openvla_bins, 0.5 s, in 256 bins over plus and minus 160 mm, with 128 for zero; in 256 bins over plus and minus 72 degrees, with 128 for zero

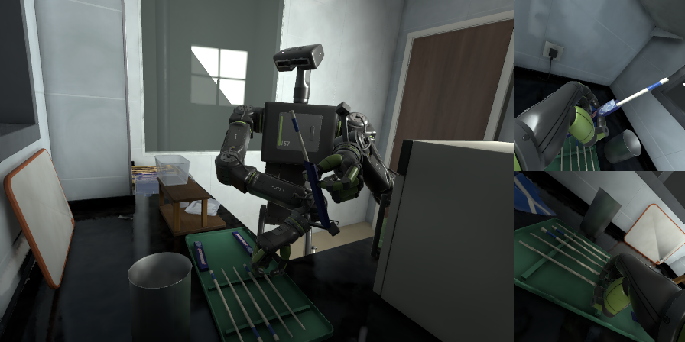R 21 264 634, -27 96 4, -86 -22 -47, 7, tips 18 31 106, 18 63 108, 6 44 74, -10 40 66, -21 39 59. L 101 26 464, -87 37 -33, -43 -25 87, 8, tips 18 -30 107, 18 -63 108, 7 -44 66, -10 -42 59, -22 -40 54. Base. Camera 1214, 7 -97 -23

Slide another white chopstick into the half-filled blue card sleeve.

126 138 131 128 128 128 18 128 128 128 128 128 128 128 128 128 128 128 128 128 128 128 128 128 128 128 128 128 12 128 128 128 128 128 128 128 128 128 128 128 128 128 128 128 128 128 128
